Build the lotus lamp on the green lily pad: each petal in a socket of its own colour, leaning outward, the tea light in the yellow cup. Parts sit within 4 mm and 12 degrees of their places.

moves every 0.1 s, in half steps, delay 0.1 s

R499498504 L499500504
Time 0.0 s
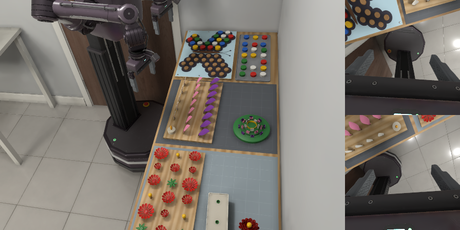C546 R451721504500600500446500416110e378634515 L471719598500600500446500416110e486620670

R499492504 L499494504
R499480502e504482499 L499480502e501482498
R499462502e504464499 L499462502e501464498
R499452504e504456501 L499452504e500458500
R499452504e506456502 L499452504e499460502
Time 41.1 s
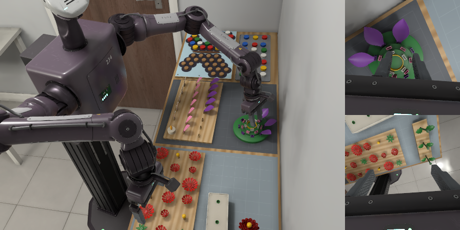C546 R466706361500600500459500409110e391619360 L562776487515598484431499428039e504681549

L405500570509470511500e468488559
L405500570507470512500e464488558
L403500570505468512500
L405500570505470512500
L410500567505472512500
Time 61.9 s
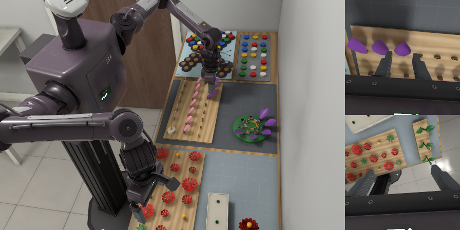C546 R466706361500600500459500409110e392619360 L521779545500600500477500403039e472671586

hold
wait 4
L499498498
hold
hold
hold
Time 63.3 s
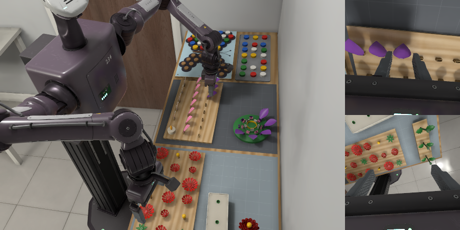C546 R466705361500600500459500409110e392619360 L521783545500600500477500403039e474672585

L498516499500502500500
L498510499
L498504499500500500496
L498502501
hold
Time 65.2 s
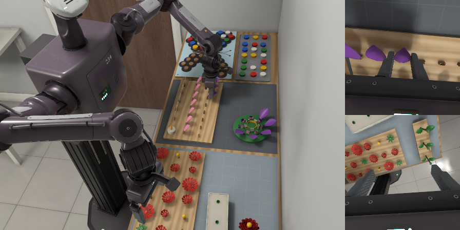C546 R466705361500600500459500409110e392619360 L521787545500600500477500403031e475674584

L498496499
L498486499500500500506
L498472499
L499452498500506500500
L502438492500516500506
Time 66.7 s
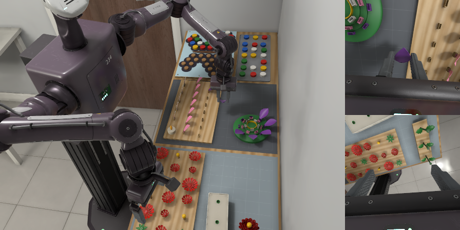C546 R466705361500600500459500409110e392619360 L533774518497600497405498532030e489676573

L524498438498610501500
L524498440498610501500
L521498444499606502500e544498429
L520500447500596500500e539492430
L516504461500574500500
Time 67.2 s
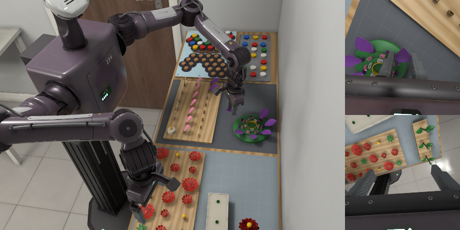C546 R466706361500600500459500409110e392619360 L540774501493600501480498598030e501677556

L509510476500548500500
L503512490500524500500
L499510498500508500500
hold
L498500501
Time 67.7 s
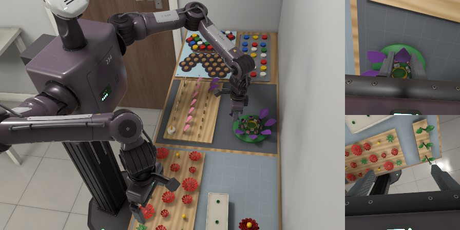C546 R466706361500600500459500409110e392619360 L542776496493600503512498599030e505677548

hold
hold
L498506499499500498500
L498516499497502495500
L498520501497502495500
L497522503497500495500
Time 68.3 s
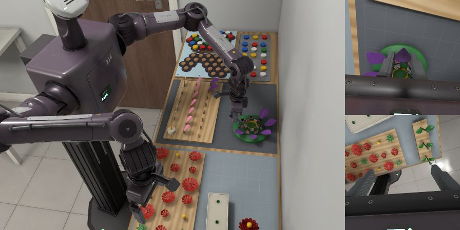C546 R466706361500600500459500409110e392619360 L542779496496600502512498599030e505678548

L498520501499500498500
L498516501
L498514499
L498512499
L498506499
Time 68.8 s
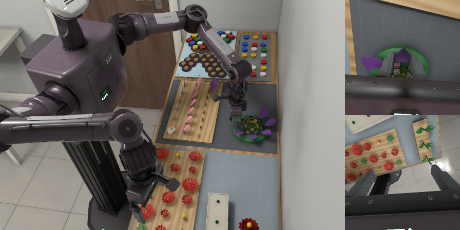C546 R466706361500600500459500409110e392619360 L542784496497600501512499599030e505680548

L498504501
hold
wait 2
L498498499500500500510
L498498499500500500509
hold
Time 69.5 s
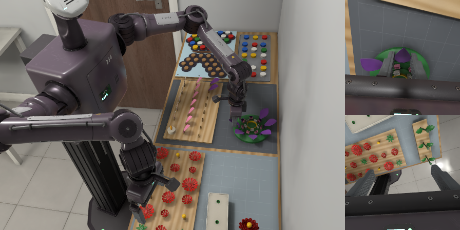C546 R466706361500600500459500409110e392619360 L542785496497600501512499599030e505681548

hold
L498492501
L498482501
L497474503500498500500
L496466507500492500500
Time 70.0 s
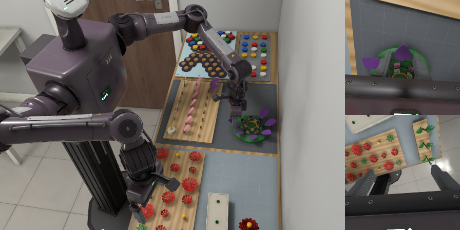C546 R466706361500600500459500409110e392619360 L542783496497600501512499599040e505680548

L492472519500474500500
L487486536500448500500
L482496555501424498500
L478500569501404498500
L476500574498392499500e462496560
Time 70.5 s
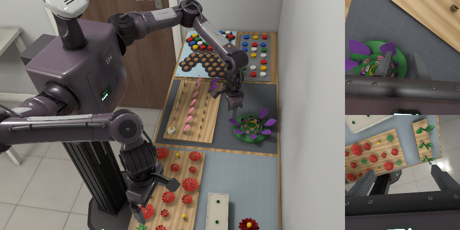C546 R466706361500600500459500409110e392619360 L539778506498600500465499594039e500679557

L476500576500390500500e461492555
L476498576500390500500e458494552
L478498577500388500500e454492551
L477500579502388501500e456488545
L475500578502388501500e457486540
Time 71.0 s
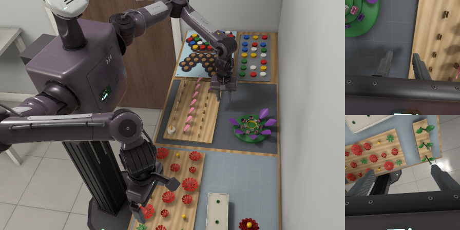C546 R466706361500600500459500409110e392619360 L533778527499600498401500514039e488677574

L476498576502388501500
L476498576502388501500
L474498574502392501500
L475498570500398500500
L481500559500414500500
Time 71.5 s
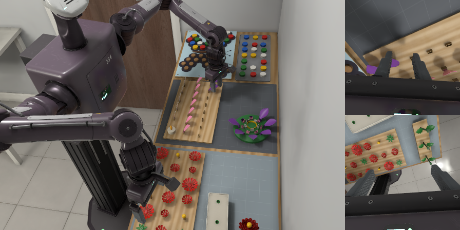C546 R466705361500600500459500409110e392619360 L527778549500600499440500420039e475672585

L486500542502438501500
L491500522500464500500
L495500509500486500500
hold
hold
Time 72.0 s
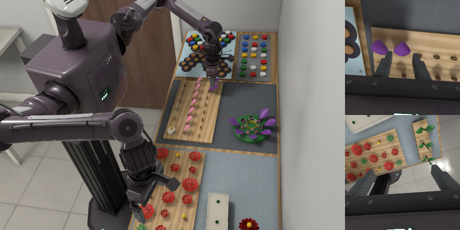C546 R466705361500600500459500409110e392619360 L524779557500600500477500403039e469669588

L496506499500500500500
L496516499
L498522501
L499524502
L498522499
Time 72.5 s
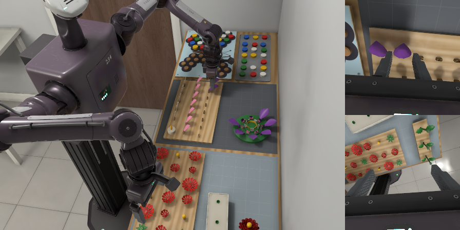C546 R466705361500600500459500409110e392619360 L524783557500600500477500403039e470670587

L499516498
L498510499
L496506499500500500496
L496502499
L498500499
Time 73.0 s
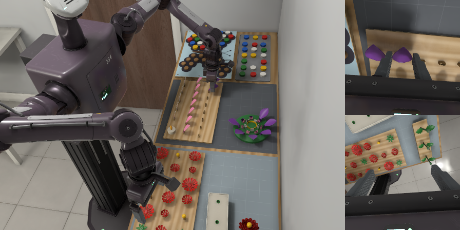C546 R466705361500600500459500409110e392619360 L524787557500600500477500403039e472672586

hold
L498498499500500500496
hold
L498498499500500500496
L498498499500500500506
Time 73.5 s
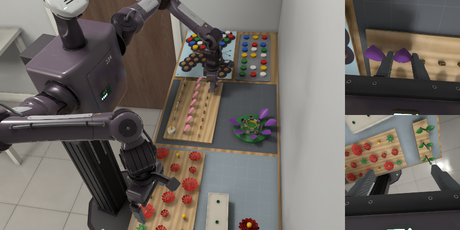C546 R466705361500600500459500409110e392619360 L524787557500600500477500403034e472672586

L498496499500500500506
L498496499500500500506
L498496499500500500506
L498496499501500498506
L498498499501500498506
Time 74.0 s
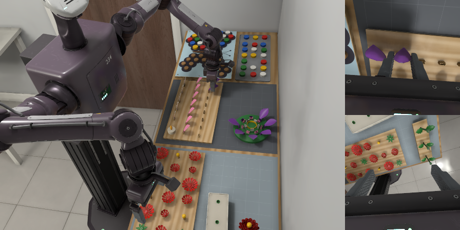C546 R466705361500600500459500409110e392619360 L524787557499600500477500403031e472672586

hold
L496498499500500500506
hold
hold
L498486499500500500506
L498472499
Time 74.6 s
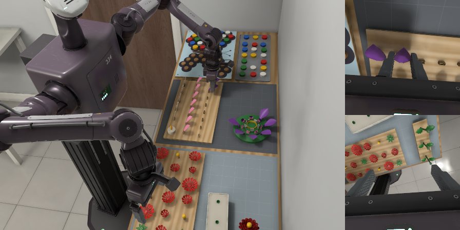C546 R466705361500600500459500409110e392619360 L524786557500600500477500403030e472671586

L499448496500506500500
L502428494500516500500
L505438483500538500500
L511462470500562500500
L518482461500584500500
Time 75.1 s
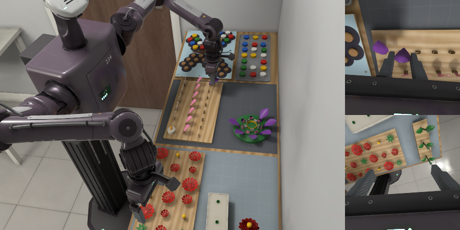C546 R466705361500600500459500409110e392619360 L525773555500600499462500407030e468668588

L524494455498600499500
L525500451498608499500
L523500450499608498500
L520498452499608498500e541510474
L520496452498608499500
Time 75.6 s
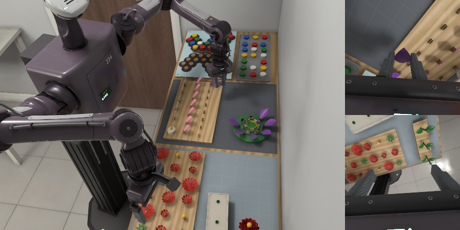C546 R466706361500600500459500409110e392619360 L532771543500600498403499476030e476673583

L525496451498610499500
L522500452499610502500
L522498452499610502500
L522498454499608502500
L522498454499608502500e540502455
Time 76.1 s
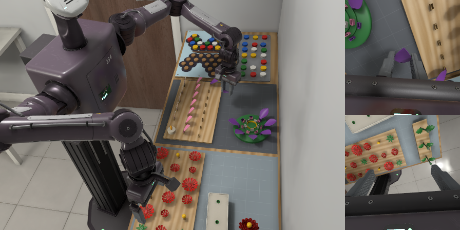C546 R466706361500600500459500409110e392619360 L539771529496600499432498573030e488676574

L520498454500610500500e544496450
L522496452500610500500
L522498452499608502500
L523500457499604502500
L519502462502594501500
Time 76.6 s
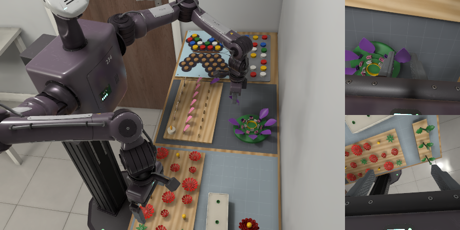C546 R466706361500600500459500409110e392619360 L545771516495600503530499596030e499676561

L515512471502572499500
L509522482500548500500
L503522490500524500500
L499516498
L498508501
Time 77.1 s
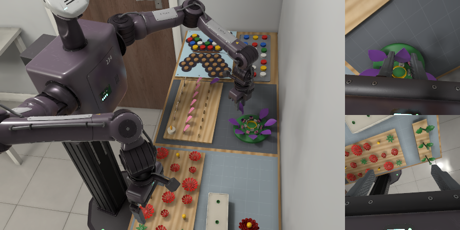C546 R466706361500600500459500409110e392619360 L550775509497600507578498562030e503677552

L498502499498500499500
hold
L498498501
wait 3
L498498501
hold
L498498501
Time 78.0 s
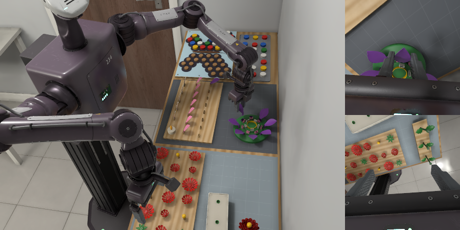C546 R466706361500600500459500409110e392619360 L550777509498600506578498562030e503677553

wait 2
L498506501498502499500
L498516501497502497500
L496522501497500497500
L498522499497500497500
L498518499
